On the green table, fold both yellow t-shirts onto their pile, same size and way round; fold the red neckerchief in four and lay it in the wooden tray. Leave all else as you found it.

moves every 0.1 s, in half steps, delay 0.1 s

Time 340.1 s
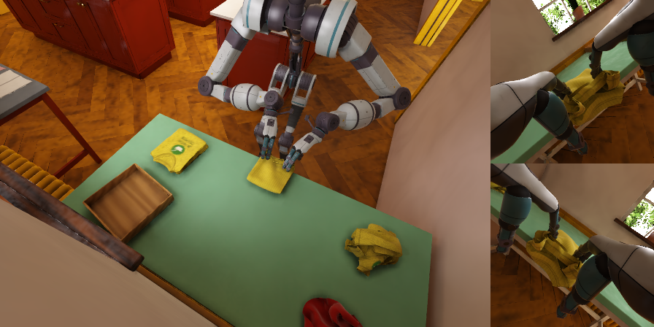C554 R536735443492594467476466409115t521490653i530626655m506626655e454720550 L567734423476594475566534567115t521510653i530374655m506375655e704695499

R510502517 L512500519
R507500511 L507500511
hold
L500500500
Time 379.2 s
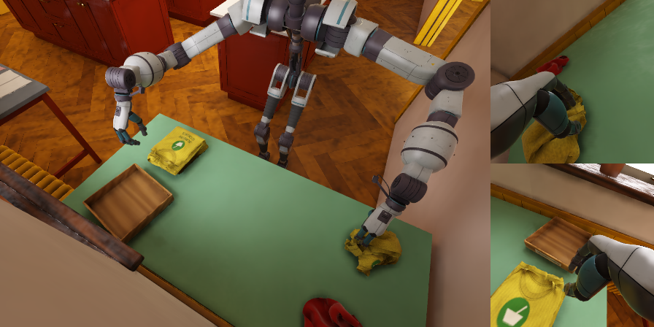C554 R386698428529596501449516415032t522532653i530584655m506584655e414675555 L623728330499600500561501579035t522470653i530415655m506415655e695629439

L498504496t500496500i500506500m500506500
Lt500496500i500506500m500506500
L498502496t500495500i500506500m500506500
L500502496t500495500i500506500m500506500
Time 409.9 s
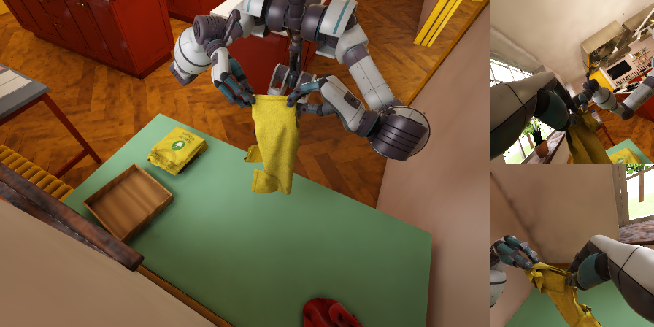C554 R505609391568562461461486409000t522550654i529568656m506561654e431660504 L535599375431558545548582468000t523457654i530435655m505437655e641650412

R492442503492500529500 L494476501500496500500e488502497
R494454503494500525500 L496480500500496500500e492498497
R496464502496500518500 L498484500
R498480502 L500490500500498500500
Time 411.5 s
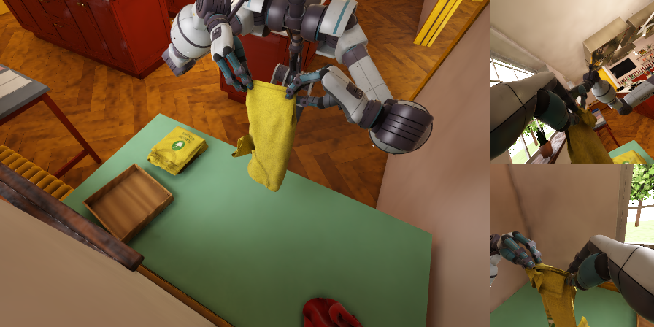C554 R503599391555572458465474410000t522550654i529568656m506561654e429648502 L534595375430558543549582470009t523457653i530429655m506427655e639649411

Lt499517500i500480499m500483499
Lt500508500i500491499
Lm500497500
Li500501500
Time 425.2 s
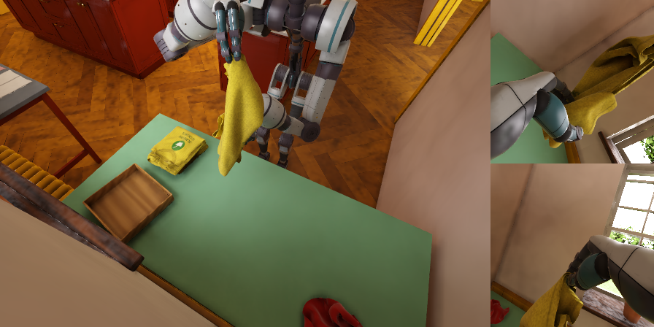C554 R495580394512570430475433430000t522550654i529568656m506561654e423633505 L491658400442500419419500558058t521482653i530403655m506403654e589728471

Lt500496500i500505500m500504500
Lt500496500i500505500m500504500
Lt500496500i500505500m500504500
Li500505500m500504500
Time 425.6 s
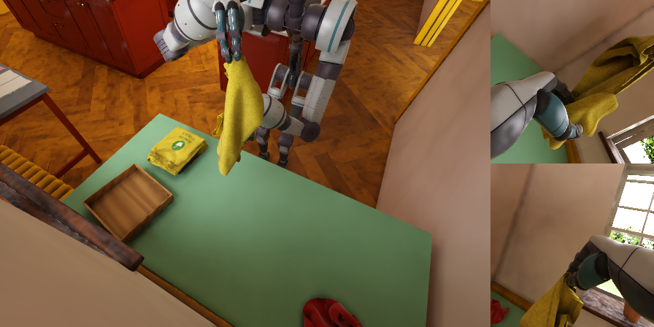C554 R495580394512570430475433430000t522550654i529568656m506561654e423633505 L491658400442500419419500558048t522477653i530410655m506408654e589728471

Lt500496500i500505500m500504500
Li500505500m500504500
Lt500496500i500505500m500504500
Lt500496500i500505500m500504500
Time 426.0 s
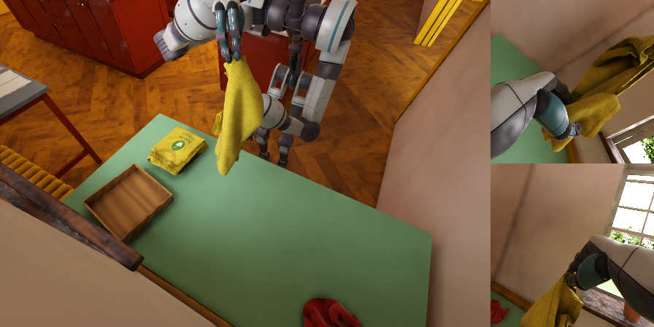C554 R495580394512570430475433430000t522550654i529568656m506561654e423633505 L491658400442500419419500558039t522474653i530416655m506413654e589728471

Lt500496500i500505500m500504500
Lt500496500i500505500m500504500
Lt500496500i500505500m500504500
Lt500496500i500505500m500504500
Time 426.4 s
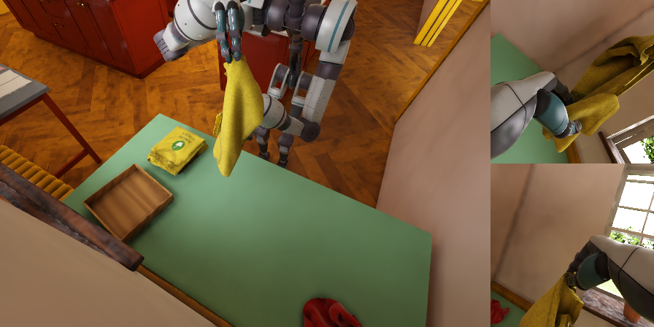C554 R495580394512570430475433430000t522550654i529568656m506561654e423633505 L491658400442500419419500558029t522469653i530422655m506418654e589728471

Lt500496500i500505500m500504500
Lt500496500i500505500m500504500
Lt499496500i500505500m500504500
Lt499496500i500505500m500504500
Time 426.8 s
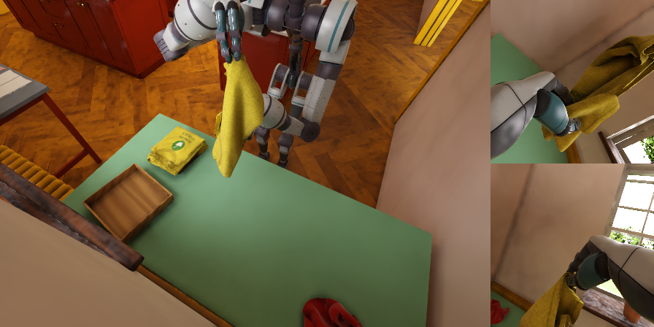C554 R495580394512570430475433430000t522550654i529568656m506561654e423633505 L491658400442500419419500558019t522464653i530428655m506422654e589728471

Lt500496500i500506500m500504500
Lt500495500i500506500m500504500
Lt500495500i500506500m500504500
Lt500495500i500506499m500504500
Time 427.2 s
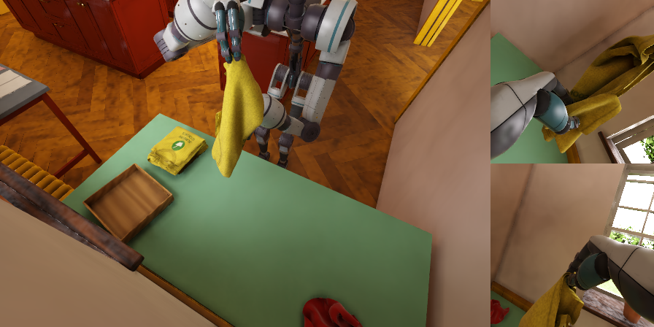C554 R495580394512570430475433430000t522550654i529568656m506561654e423633505 L491658400442500419419500558008t521459653i530434655m506427654e589728471

Lt500495500i500505499m500504500
Lt500495500i500504499m500504500
Lt500494499m500504500
Lt500493499m500505500
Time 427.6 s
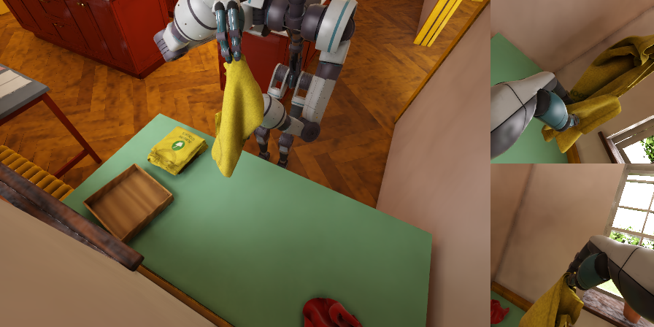C554 R495580394512570430475433430000t522550654i529568656m506561654e423633505 L491658400442500419419500558003t522457654i530436655m506432654e589728471

Lt500498499i500503499m500505500
Lm500505500
Lm500506499
Lt500488497i499507497m500502498
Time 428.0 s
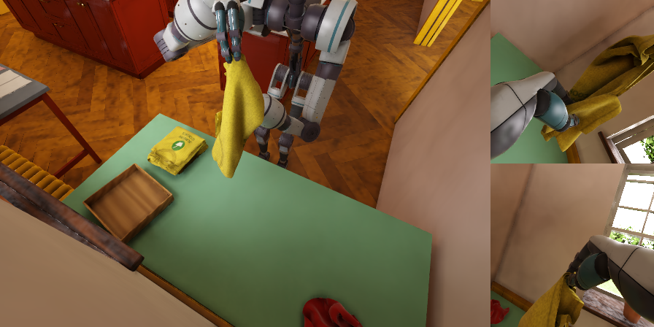C554 R495580394512570430475433430000t522550654i529568656m506561654e423633505 L491658400442500419419500558002t522458654i530436655m506436655e589728471

Lt501478494i499513495m500504497
Lt503469489i499519492m501506495
hold
Li500521491m501508496
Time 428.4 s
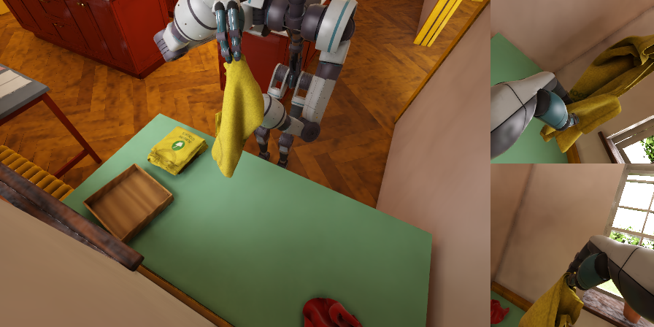C554 R495580394512570430475433430000t522550654i529568656m506561654e423633505 L491658400442500419419500558000t520456654i525435655m506436654e589728471

hold
hold
hold
hold
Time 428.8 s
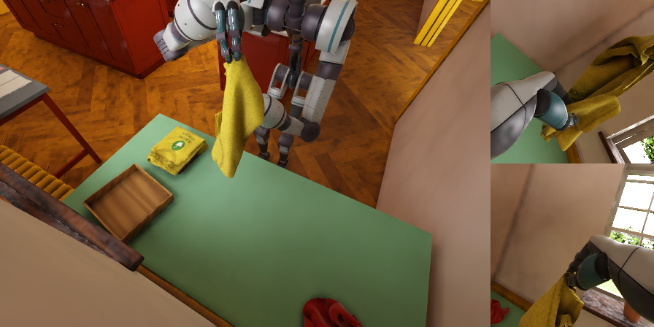C554 R495580394512570430475433430000t522550654i529568656m506561654e423633505 L491658400442500419419500558000t521456654i527435655m506436654e589728471

hold
hold
hold
hold
hold
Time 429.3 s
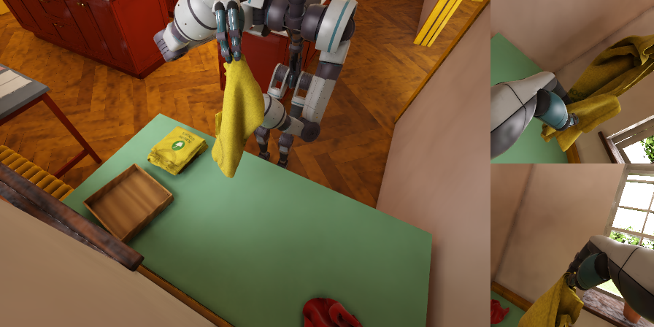C554 R495580394512570430475433430000t522550654i531568656m506561654e423633505 L491658400442500419419500558000t521456654i527435655m506436654e589728471

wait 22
Rt502526490i500482493m501492496
Rt502523492i500484494m501493497
Rt501521492i499486494m501494497
Rt500519493i498487495
Rt500518494
Rt500517495i499488496m500495498
Rt500516495
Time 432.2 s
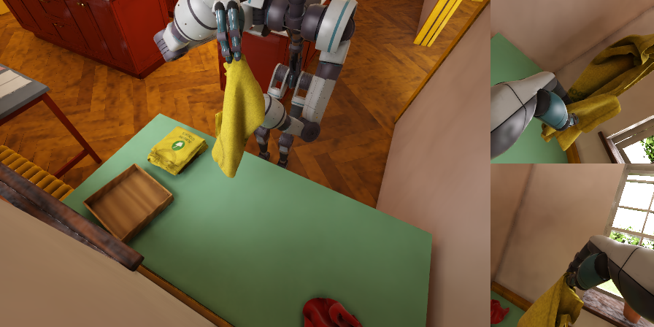C554 R495580394512570430475433430000t522550654i530569656m506561655e423633505 L491658400442500419419500558000t521456654i527435655m506436654e589728471

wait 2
Ri499489496
hold
Rt500515495
Ri500489496
L500504500e503498494
Rm501496498 L500510502e511494485
L502514502e518492478
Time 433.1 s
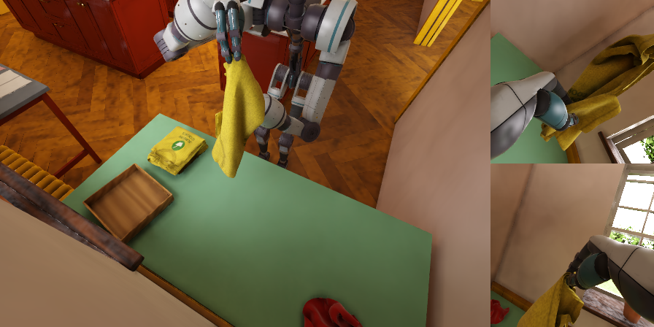C554 R495580394512570430475433430000t522550655i530569656m506561655e423633505 L491659400442500419419500558000t521456654i527435655m506436654e590727470

L502514502e518490476
Rt500515495 L502514500e515494485
L502514502e512500495
L502514502
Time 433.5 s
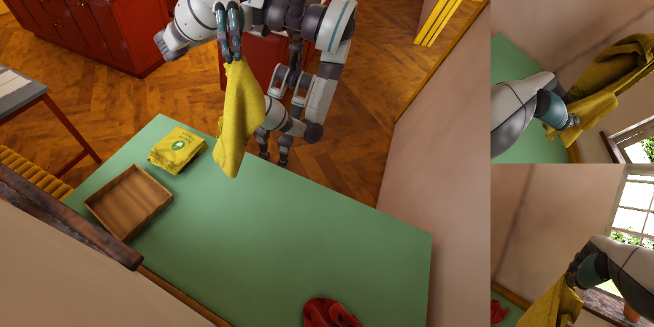C554 R495580394512570430475433430000t522550655i530569656m506561655e423633505 L491661400442500419419500558000t521456654i527435655m506436654e593726467

L502514502
L502510502
hold
L500502500
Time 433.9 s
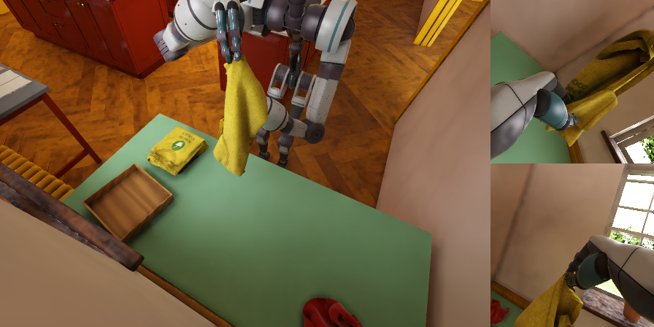C554 R495580394512570430475433430000t522549655i530569656m506561655e423633505 L491664401442500419419500558000t521456654i527435655m506436654e595727468

hold
hold
hold
hold
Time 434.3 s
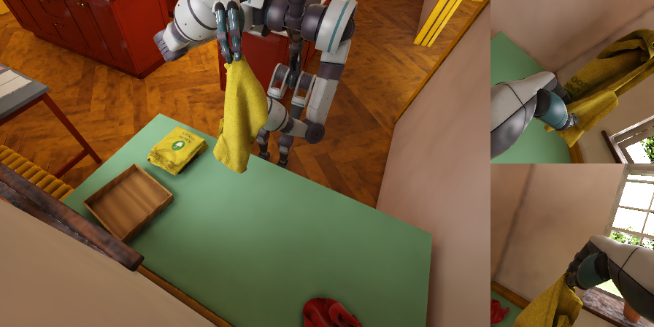C554 R495580394512570430475433430000t522549655i530569656m506561655e423633505 L491664401442500419419500558000t521456654i527435655m506436654e595727468

hold
hold
hold
hold
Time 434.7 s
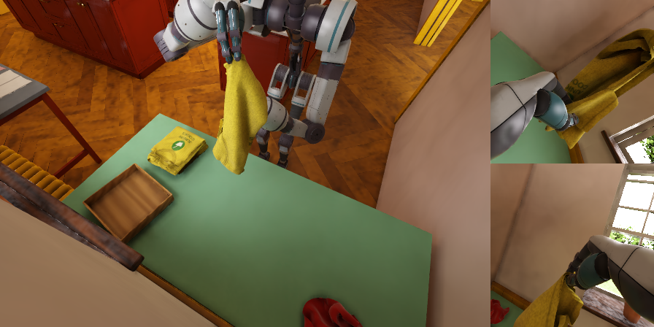C554 R495580394512570430475433430000t522549655i530569656m506561655e423633505 L491664401442500419419500558000t521456654i527435655m506436654e594727468

hold
hold
hold
hold
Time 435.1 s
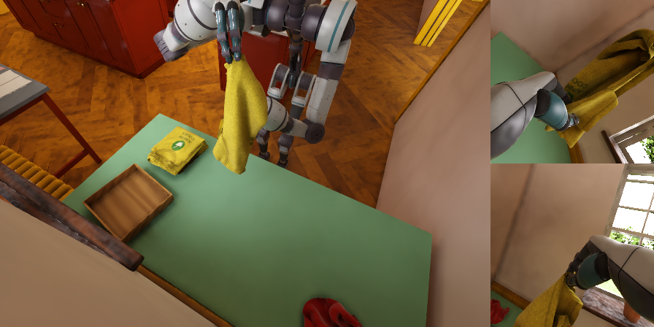C554 R495580394512570430475433430000t522549655i530569656m506561655e423633505 L491664401442500419419500558000t521456654i527435655m506436654e594727468

hold
hold
hold
hold
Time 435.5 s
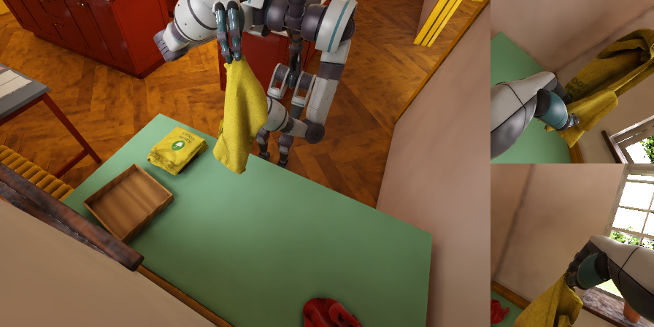C554 R495580394512570430475433430000t522549655i530569656m506561655e423633505 L491664401442500419419500558000t521456654i527435655m506436654e594727468

hold
hold
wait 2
L500504502
L502508502
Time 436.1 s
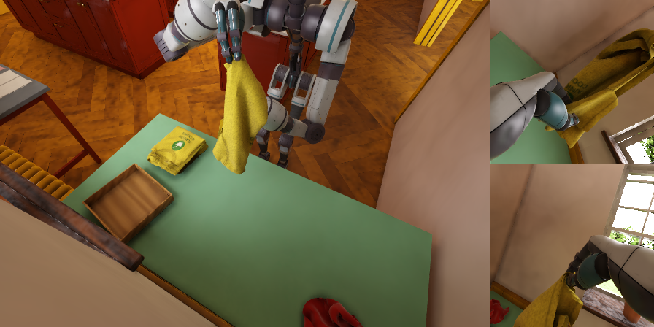C554 R495580394512570430475433430000t522549655i530569656m506561655e423633505 L491664401442500419419500558000t521456654i527435655m506436654e595727468

L502512502
L502512500
hold
hold
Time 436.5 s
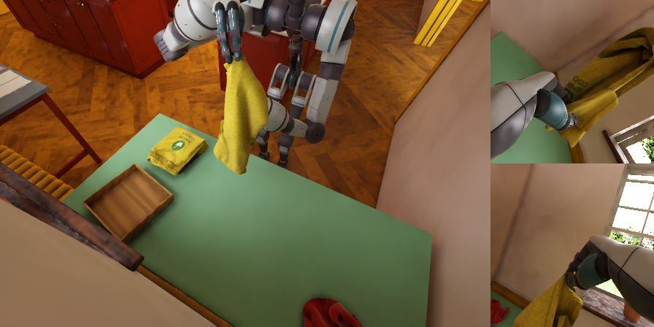C554 R495580394512570430475433430000t522549655i530569656m506561655e423633505 L492666401442500419419500558000t521456654i527435655m506436654e596728469

hold
hold
hold
hold
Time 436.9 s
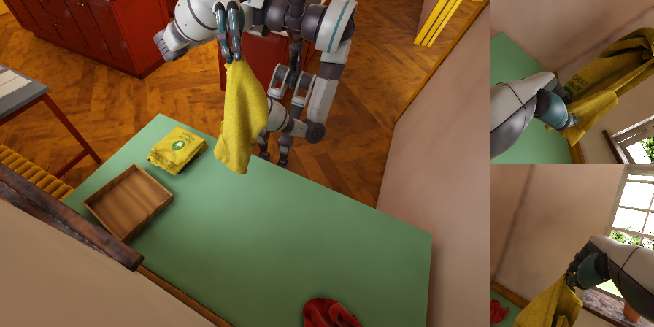C554 R495580394512570430475433430000t522549655i530569656m506561655e423633505 L492666401442500419419500558000t521456654i527435655m506436654e596728469

hold
L502506502
L502510502
L502514502
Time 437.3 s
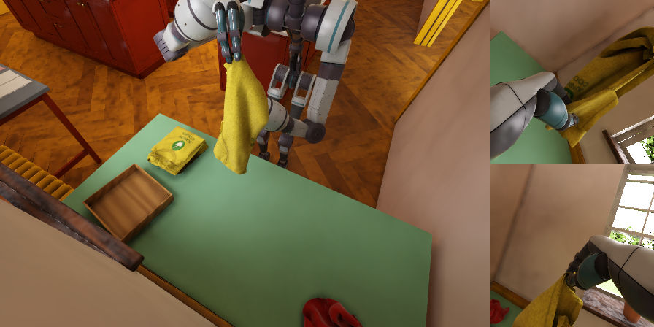C554 R495580394512570430475433430000t522550654i530568656m506561655e423633505 L492667401442500419419500558000t521456654i527435655m506436654e596728469

L502512502
hold
hold
hold
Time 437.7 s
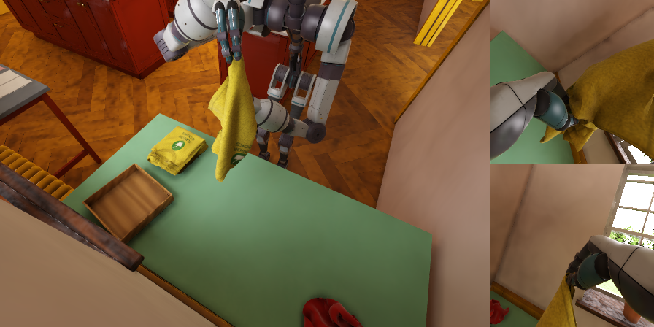C554 R495580394512570430475433430000t522550654i530568656m506561655e423633505 L492668402442500419419500558000t521456654i527435655m506436654e597728470

hold
hold
hold
hold
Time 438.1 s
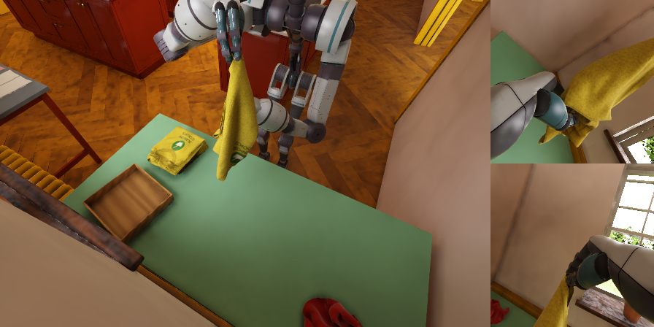C554 R495580394512570430475433430000t522550654i530568656m506561655e423633505 L492668401442500419419500558000t521456654i527435655m506436654e597728470

hold
hold
hold
hold
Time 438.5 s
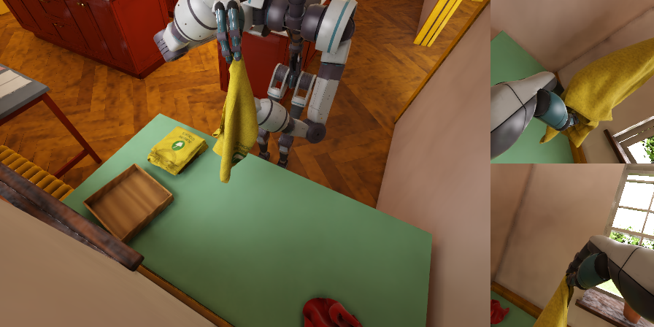C554 R495580394512570430475433430000t522550654i530568656m506561655e423633505 L492668401442500419419500558000t521456654i527435655m506436654e597728470

hold
hold
hold
hold
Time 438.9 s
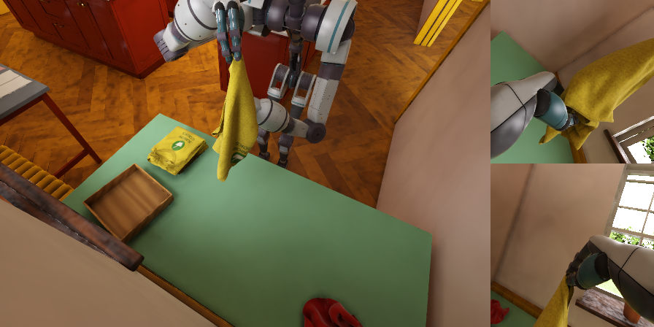C554 R495580394512570430475433430000t522550654i530568656m506561655e423633505 L492668401442500419419500558000t521456654i527435655m506436654e597728470

hold
hold
hold
hold
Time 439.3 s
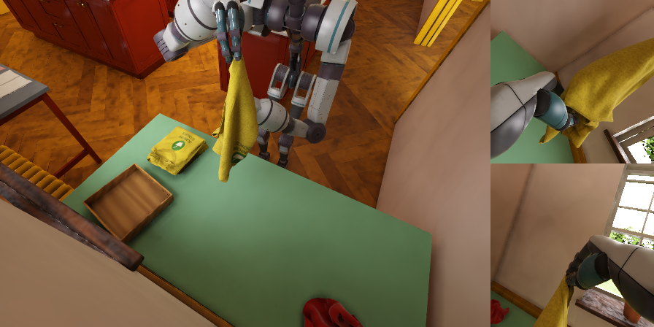C554 R495580394512570430475433430000t522550654i530568656m506561655e423633505 L492668401442500419419500558000t521456654i527435655m506436654e597728470

hold
hold
hold
hold
hold
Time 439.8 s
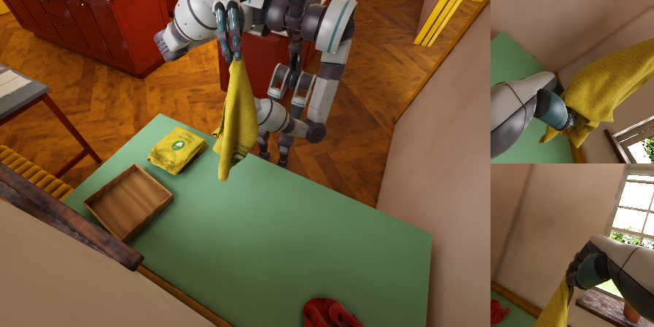C554 R495580394512570430475433430000t522550654i530568656m506561655e423633505 L492668401442500419419500558000t521456654i527435655m506436654e597728470

hold
Rt501521492i499486494m500493496
Rt502527489i499482492m500491495
Rt502528489
Ri499481493
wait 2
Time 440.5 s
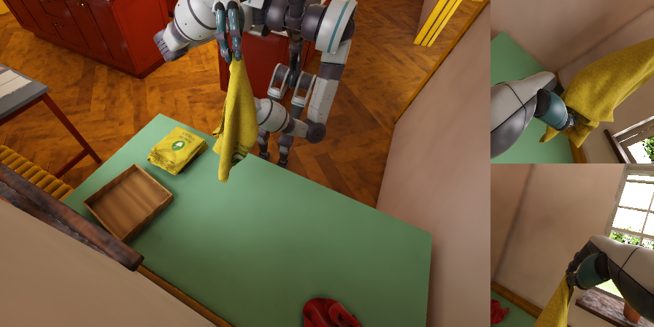C554 R495580394512570430475433430000t523551654i532568656m505560654e423633505 L492668401442500419419500558000t521456654i527435655m506436654e597728470

hold
hold
hold
hold
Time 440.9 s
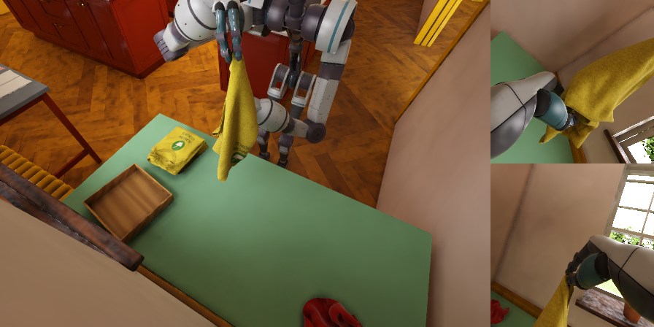C554 R495580394512570430475433430000t523551654i532568656m505560654e423633505 L492668401442500419419500558000t521456654i527435655m506436654e597728470

Lt502482493i502510496m500499498
Lt501503498i503487501m499487499
Lt500518500i502475501m499481500
Lt500522500i501475499m500476500
Lm500483501
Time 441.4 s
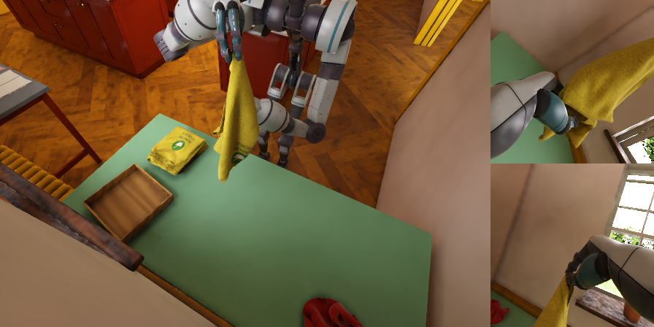C554 R495580394512570430475433430000t523551654i532568656m505560654e423633505 L492668401442500419419500558032t521469653i530415656m506417654e597728470

Lt500507500m500491501
Lm500498501
hold
hold
